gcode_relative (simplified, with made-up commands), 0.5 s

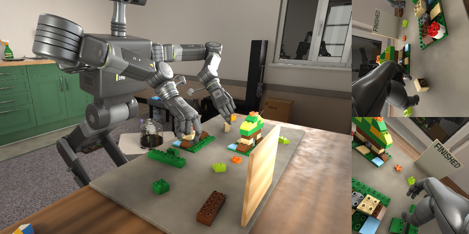R 496 -116 821, 0 0 -100, 100 -3 0, 41, tips 15 19 124, 24 75 125, 6 75 125, -10 40 66, -21 39 59. L 501 192 801, 41 30 -86, -58 81 1, 26, tips 15 -19 124, 15 -75 126, 6 -44 74, -10 -40 66, -21 -39 59. Base. Camera 880 -691 1117, -57 76 -31, 80 60 1

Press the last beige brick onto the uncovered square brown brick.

T1 G91 G1 X0.0 Y0.4 Z0.1
T2 G91 G1 X0.3 Y0.2 Z5.5 A-19.4 B24.8 C-4.0 S25.5
